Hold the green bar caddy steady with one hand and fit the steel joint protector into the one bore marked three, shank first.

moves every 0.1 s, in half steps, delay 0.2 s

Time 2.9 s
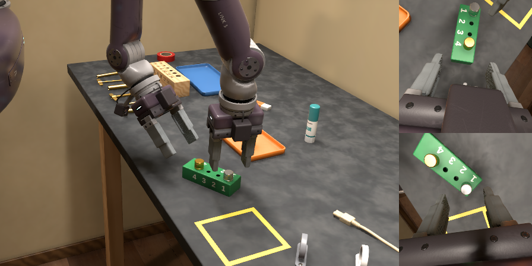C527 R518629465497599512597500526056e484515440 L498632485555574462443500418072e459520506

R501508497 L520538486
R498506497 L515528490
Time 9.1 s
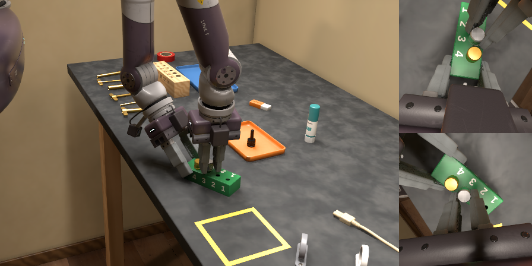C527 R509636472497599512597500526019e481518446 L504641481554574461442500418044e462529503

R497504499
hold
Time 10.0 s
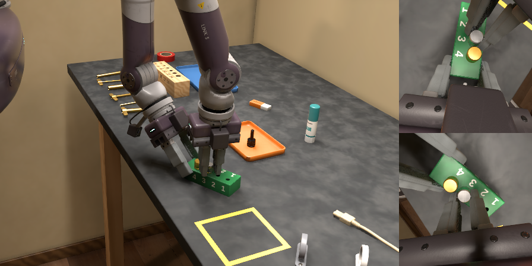C527 R509637472497599512597500526019e481519446 L504641481554574461442500418044e462529503

hold
hold
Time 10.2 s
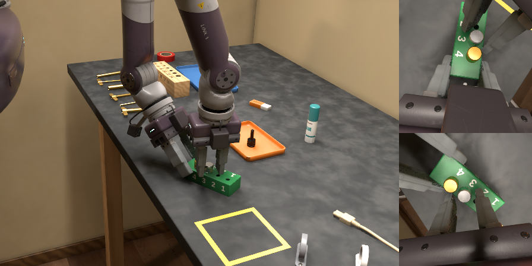C527 R509637472497599512597500526032e481519446 L504641481555574461442500418044e462529503

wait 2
R498488497 L499498498500500500528
R499474496
R498458494
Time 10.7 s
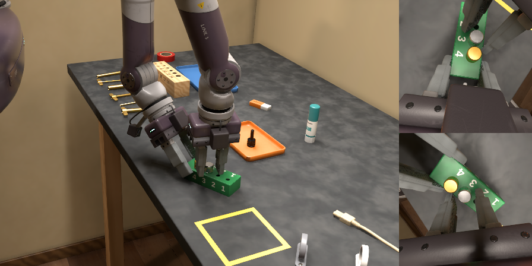C527 R509637472497599512597500526032e481519446 L504641481555574461442500418047e462529503

R500444493
R500434493
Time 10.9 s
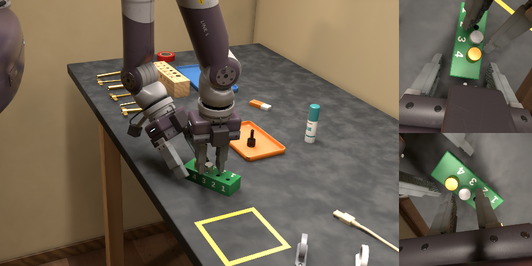C527 R509633471497599512597500526032e481515445 L504641481554574461442500418072e462529503

R500432493 L496496501
R498432494 L487480506
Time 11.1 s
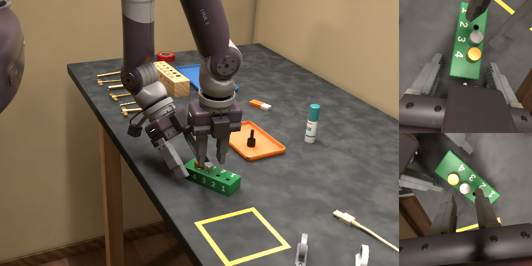C527 R509627471497599512597500525032e479509444 L504641481554574461442500418072e462529503

R498432494 L479460515
R498438494 L469438519
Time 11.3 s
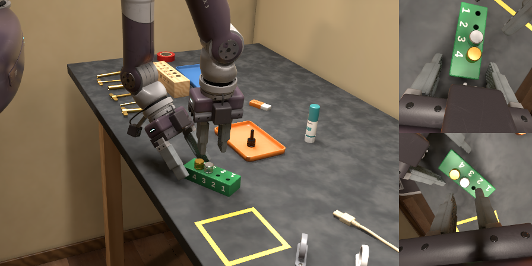C527 R509620470497599512597500526032e478503443 L503641482554574461442500418072e461528503

R499448496 L463424523
R501462497 L461418524
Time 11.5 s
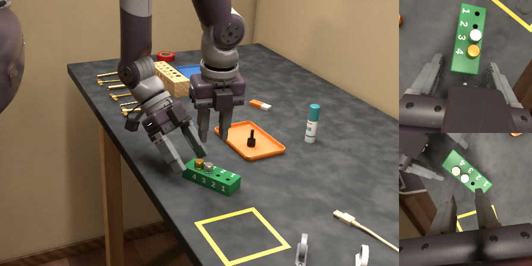C527 R509613469497599512597500525032e476498441 L501636484554575462442500418072e459521505

R498474497 L463420523
R499486498 L472436516
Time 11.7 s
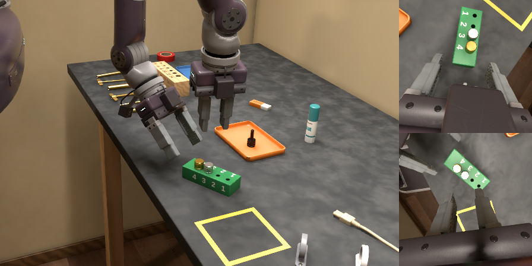C527 R510608469497599512597500526032e475495440 L497627486555574462442500418072e456512508

L482458510
L491478504
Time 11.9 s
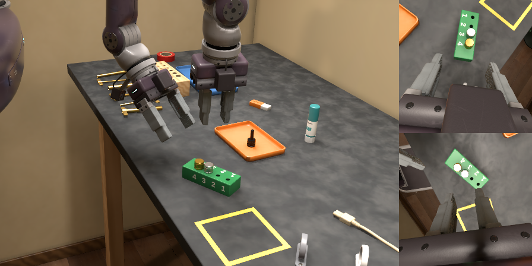C527 R509605469497599512597500526032e474494440 L493618489555574462442501418072e453505510

hold
hold
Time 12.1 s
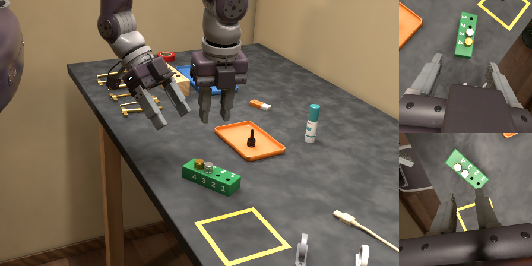C527 R510605469497599512597500526032e474494440 L491615490555575462442500418072e451503510

hold
hold
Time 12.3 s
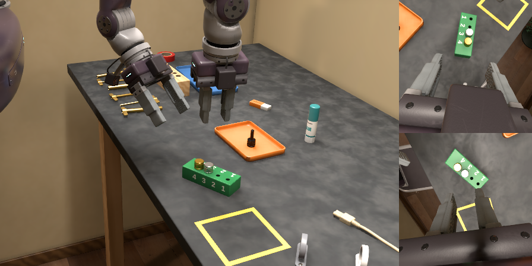C527 R510605469497599512597500526032e474494440 L491615490554575462442500418072e451503511

hold
hold
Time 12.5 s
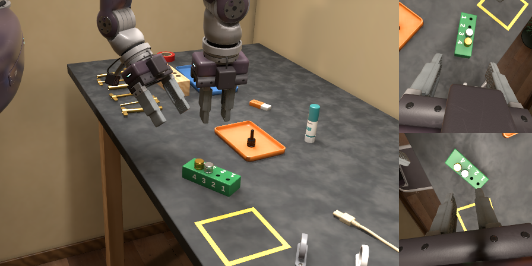C527 R510605469497599512597500526032e474494440 L491615490554575461442500418072e451503511

hold
hold
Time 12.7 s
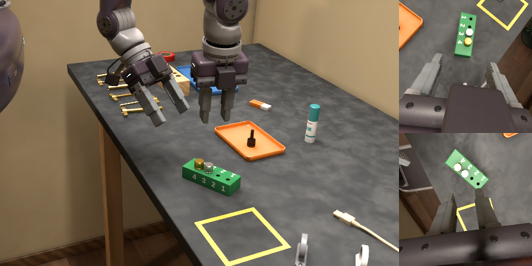C527 R510605469497599512597500526032e474494440 L491615490554574461442500418072e451503511

hold
hold
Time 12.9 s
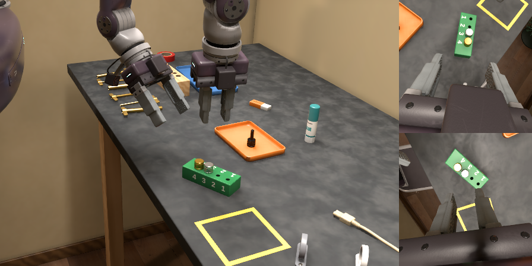C527 R510605469497599512597500526032e474494440 L491615490554574461442500418072e451503511

hold
hold
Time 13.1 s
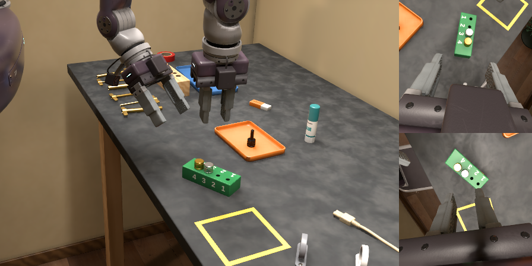C527 R510605469497599512597500526032e474494440 L491615490554574461442500418072e451503511

done
